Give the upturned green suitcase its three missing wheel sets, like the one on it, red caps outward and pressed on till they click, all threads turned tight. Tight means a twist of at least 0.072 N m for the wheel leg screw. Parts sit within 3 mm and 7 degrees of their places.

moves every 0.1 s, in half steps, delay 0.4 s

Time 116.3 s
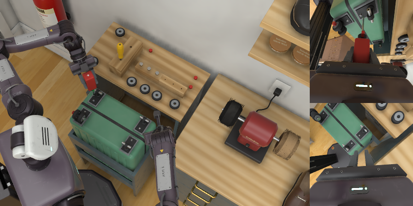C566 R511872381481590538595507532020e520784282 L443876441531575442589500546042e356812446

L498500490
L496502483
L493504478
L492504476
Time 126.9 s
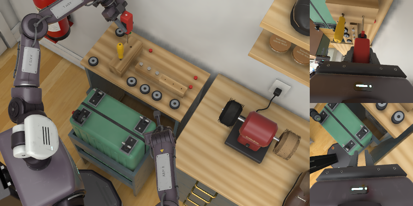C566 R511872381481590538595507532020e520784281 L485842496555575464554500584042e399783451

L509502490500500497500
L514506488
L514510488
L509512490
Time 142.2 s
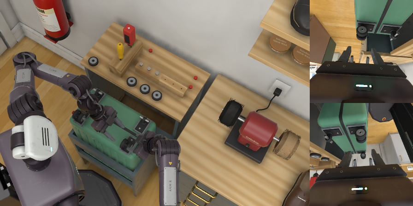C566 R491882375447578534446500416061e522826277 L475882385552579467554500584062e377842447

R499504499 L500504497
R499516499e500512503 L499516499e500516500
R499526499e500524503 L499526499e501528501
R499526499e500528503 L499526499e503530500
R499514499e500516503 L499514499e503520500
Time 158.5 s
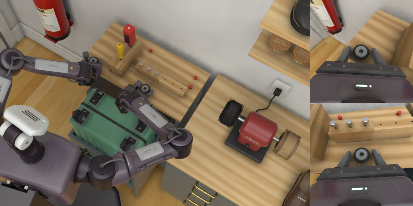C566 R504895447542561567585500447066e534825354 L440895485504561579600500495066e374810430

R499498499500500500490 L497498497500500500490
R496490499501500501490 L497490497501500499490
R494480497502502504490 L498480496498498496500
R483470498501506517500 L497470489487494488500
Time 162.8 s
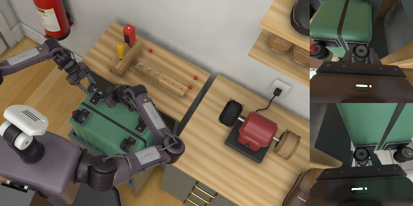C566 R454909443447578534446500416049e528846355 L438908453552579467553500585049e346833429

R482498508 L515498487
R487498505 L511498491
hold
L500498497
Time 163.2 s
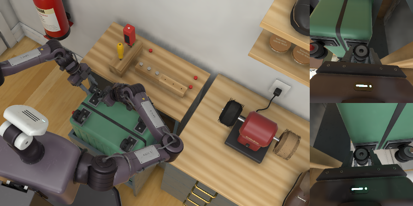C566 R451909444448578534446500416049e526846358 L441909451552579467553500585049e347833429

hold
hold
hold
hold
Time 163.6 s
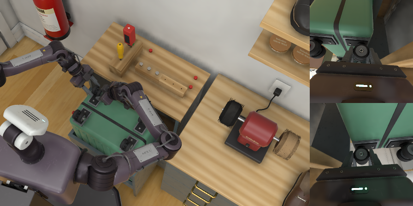C566 R450909446448578534446500416049e525847359 L443909450552579467553500585049e348834429

hold
hold
hold
hold
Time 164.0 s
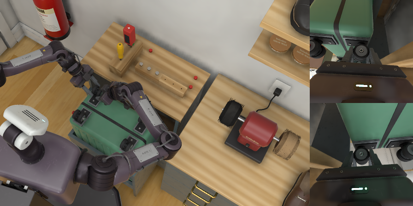C566 R450909446448578534446500416049e525847359 L443909450552579467553500585049e348834429

hold
hold
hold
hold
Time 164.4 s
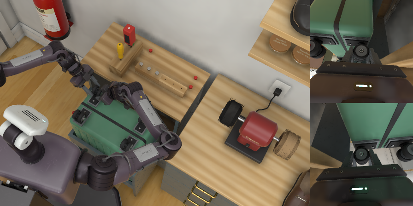C566 R450909446448578533446500416049e525847359 L443909450552579467553500585049e348834429

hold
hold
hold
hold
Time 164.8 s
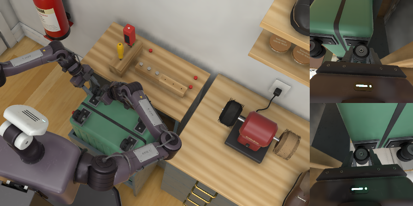C566 R450909446448578533446500416049e525847359 L443909450552579467553500584049e348834429

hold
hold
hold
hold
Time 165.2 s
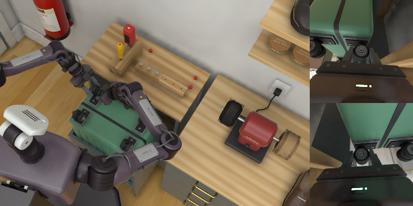C566 R450909446448578533446500416049e525847359 L443909450552579467553500585049e348834429

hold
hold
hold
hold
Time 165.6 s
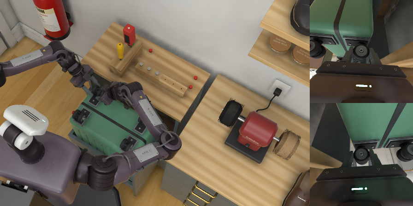C566 R450909446448578533446500416049e525847359 L443909450552579467553500585049e348834429

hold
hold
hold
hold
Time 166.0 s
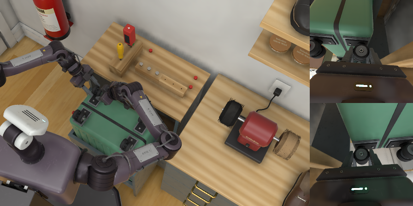C566 R450909446448578533446500416049e525847359 L443909450552579467553500585049e348834429

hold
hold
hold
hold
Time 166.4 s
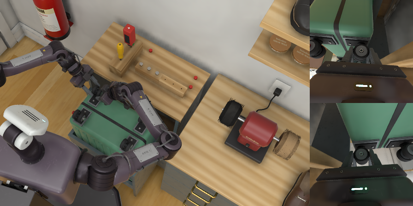C566 R450909446448578533446500416049e525847359 L443909450552579467553500584049e348834429

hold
R497498500
hold
hold
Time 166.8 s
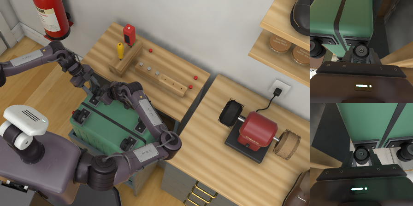C566 R450909446448578533446500416049e525847359 L443909450552579467553500584049e348834429

hold
hold
hold
hold
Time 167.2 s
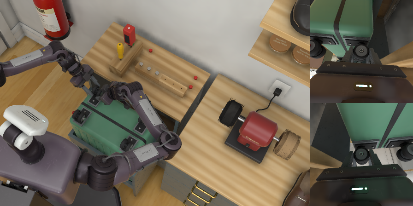C566 R450909446448578533446500416049e525847359 L443909450552579467553500585049e348834429

hold
hold
hold
hold
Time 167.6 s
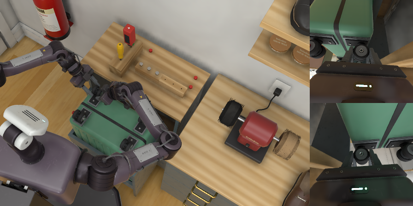C566 R450909446448578533446500416049e525847359 L443909450552579467553500585049e348834429

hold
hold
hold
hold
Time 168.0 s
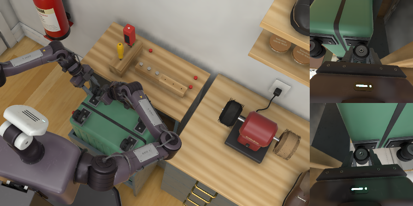C566 R450909446448578533446500416049e525847359 L443909450552579467553500585049e348834429

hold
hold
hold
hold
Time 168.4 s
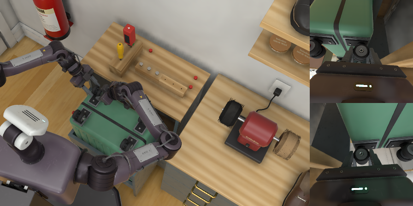C566 R450909446448578533446500416049e525847359 L443909450552579467553500585049e348834429

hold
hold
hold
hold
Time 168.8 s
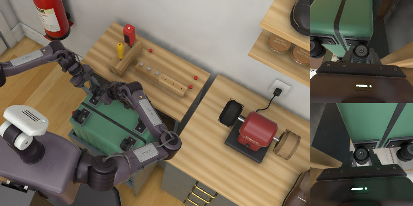C566 R450909446448578533446500416049e525847359 L443909450552579467553500585049e348834429

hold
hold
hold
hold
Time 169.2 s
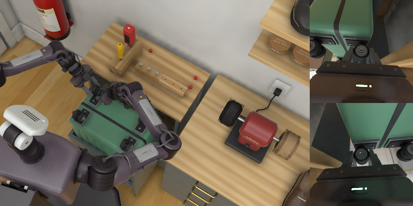C566 R450909446448578533446500416049e525847359 L443909450552579467553500584049e348834429

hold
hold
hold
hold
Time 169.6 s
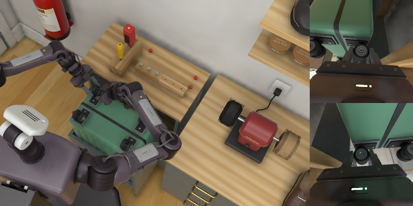C566 R450909446448578533446500416049e525847359 L443909450552579467553500584049e348834429

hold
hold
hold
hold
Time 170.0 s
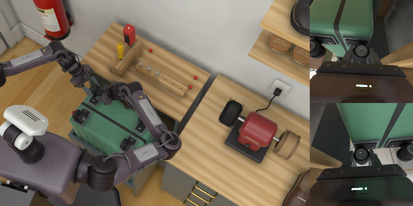C566 R450909446448578533446500416049e525847359 L443909450552579467553500584049e348834429

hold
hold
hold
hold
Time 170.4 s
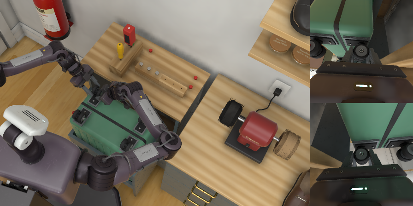C566 R450909446448578533446500416049e525847359 L443909450552579467553500584049e348834429

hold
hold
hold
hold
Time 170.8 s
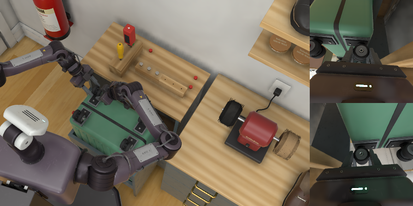C566 R450909446448578533446500416049e525847359 L443909450552579467553500584049e348834429

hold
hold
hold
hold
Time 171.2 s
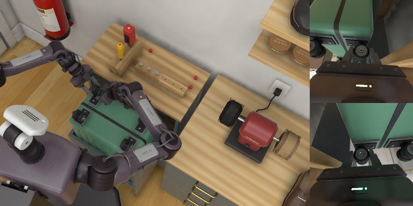C566 R450909446448578533446500416049e525847359 L443909450552579467553500584049e348834429

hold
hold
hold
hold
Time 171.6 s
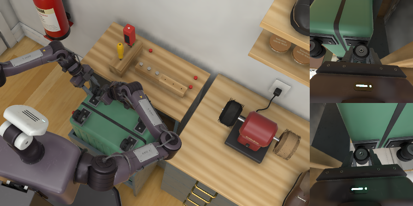C566 R450909446448578533446500416049e525847359 L443909450552579467553500584049e348834429

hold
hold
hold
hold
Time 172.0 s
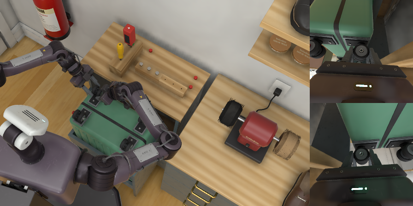C566 R450909446448578533446500416049e525847359 L443909450552579467553500584049e348834429

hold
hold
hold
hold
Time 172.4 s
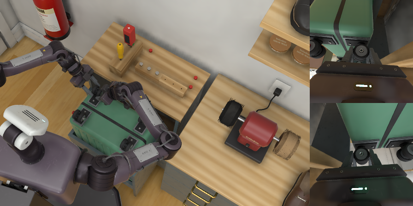C566 R450909446448578533446500416049e525847359 L443909450552579467553500584049e348834429

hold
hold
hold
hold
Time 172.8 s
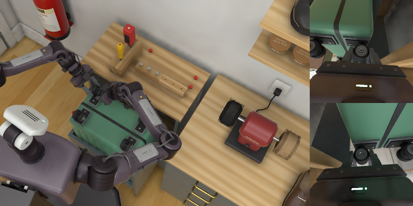C566 R450909446448578533446500416049e525847359 L443909450552579467553500584049e348834429

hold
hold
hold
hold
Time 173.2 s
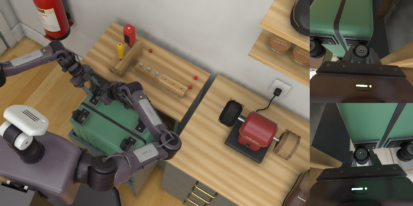C566 R450909446448578533446500416049e525847359 L443909450552579467553500584049e348834429

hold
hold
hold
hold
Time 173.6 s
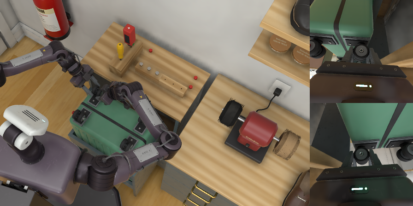C566 R450909446448578533446500416049e525847359 L443909450552579467553500584049e348834429

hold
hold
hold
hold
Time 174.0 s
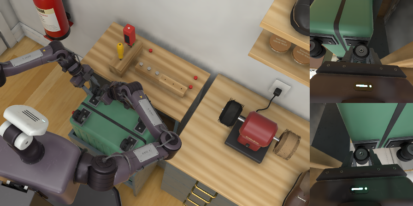C566 R450909446448578533446500416049e525847359 L443909450552579467553500584049e348834429

R496498499501500501513 L500498497500500500513
hold
hold
hold
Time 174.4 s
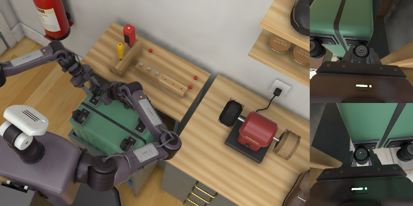C566 R450909446448578533446500416049e525847359 L443909450552579467553500584049e348834429

hold
R501500499
L497498497
R504492496 L494492500
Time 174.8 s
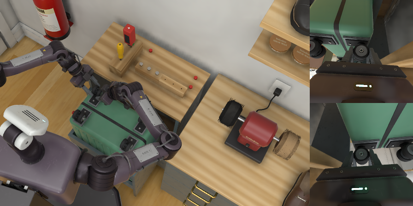C566 R449908446447578534446500416060e525847359 L443908450552579467554500584061e348834429

R507484493 L490484502
R518470489501498499500 L483468504e489476503
R531456487503496494472 L473452505503500500500e478468504
R552444491505490486500 L460436499509498502500e456470498
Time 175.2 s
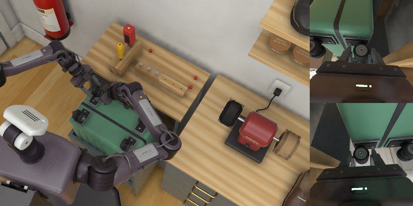C566 R449908446447578534446500416062e525847359 L443908450552579467554500584062e348833429

R575440495507484477500 L447428487516496506500
R598440500513478468500 L432422476522496509500
R613444504515470460500e518440498 L426418468526494510500
R619450506514466456500e513440504 L429420465527494512500
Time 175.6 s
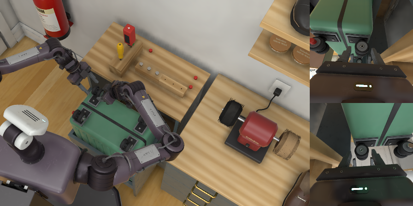C566 R455901444449579534448503414062e529841356 L438900451552580469553499585062e341828429

R621456507511466456500 L435426467526496510500
R623464507508466456500e506448505 L449444475519496509500
R623468507506466454500e505444507 L465464485512498505500
R623472507504466455500e503444503 L483482492506500503500e491496495
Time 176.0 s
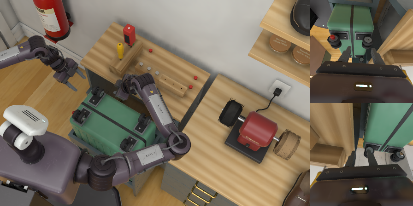C566 R477888444464587534469523408034e534829354 L424883446547587486550487586062e322819423

R623478507502464456500e499454504 Le500498503
R622482509499464456500
R622488506498464455500
R622494506497464456500
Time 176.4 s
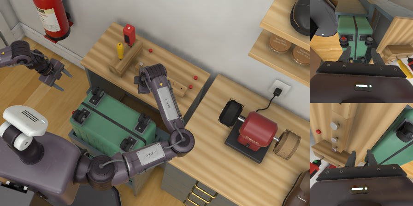C566 R504881446486594532504533406034e535817353 L414873442543590499549478585062e315816418

R621500505494464456500
R612508505492468458500
R599518507491472462500
R574532505493478472500
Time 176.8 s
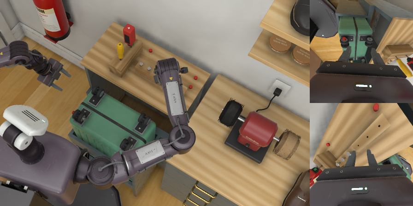C566 R532878448509595531540525412034e535812354 L414872442542591499549478585062e315815418

R544544502496486483500
R520546499498494490500
R504538498
R496524499
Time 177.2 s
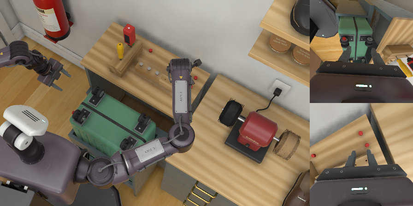C566 R556881450528591529564505423034e534812356 L414872441542591499549478585062e315815418

R496510499
hold
hold
hold
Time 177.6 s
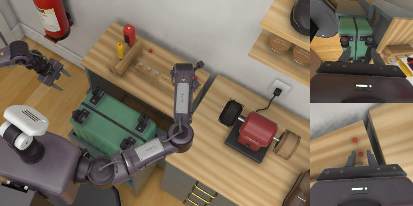C566 R560890450532590529568500426034e534815356 L414872441542591499549478585062e315815418

hold
hold
R497498497
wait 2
R499506499
R497514500
R496520499
R497520497
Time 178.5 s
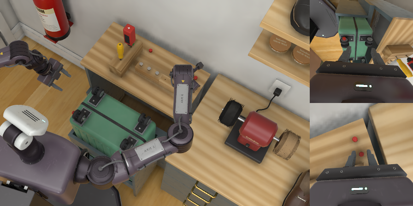C566 R560891450532590529567500426034e534815356 L414872441542591499549478585062e315815418

R499514499
hold
R497500497
R497498497500498500466
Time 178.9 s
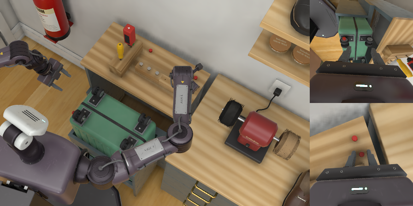C566 R560895450532590529567500426034e534817357 L414872442542591499549478585062e315815418

hold
hold
hold
hold
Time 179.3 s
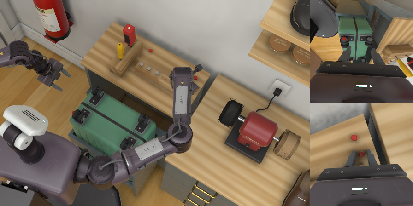C566 R559896450532590530568500427034e534817357 L414872441542591499549478585062e315815418

hold
hold
R499490499
R497478497
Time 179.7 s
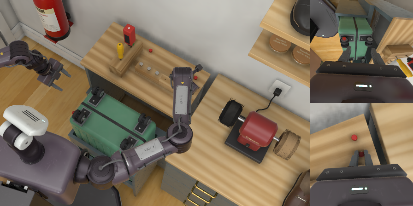C566 R560896450532590530568500427017e534817357 L414872441542591499549478585062e315815418

R493458493
R487442485
R473434470
R458440454
R445464439
